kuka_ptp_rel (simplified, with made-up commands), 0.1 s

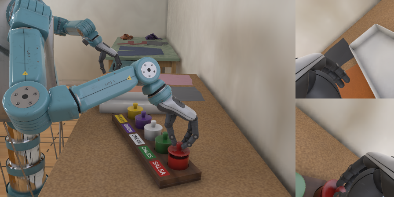R joints -16 51 28 116 35 -76 37, 379 -533 96, 0 0 -100, 83 -55 0, 9, tips 15 32 124, 22 56 125, 4 57 125. L joints 70 52 -79 134 40 -78 66, 413 145 142, 0 0 -100, -96 29 0, 36, tips 15 -22 124, 21 -72 125, 4 -72 125. Torso joints 358. Base. Camera -26 -1120 458, 43 84 -32, 89 -45 3

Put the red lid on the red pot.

R: PTP_REL {A1 0.01, A2 -0.22, A3 -0.26, A4 -0.30, A5 -0.25, A6 0.40, A7 -0.10}
R: GRIP(0.0)
L: GRIP(35.7)
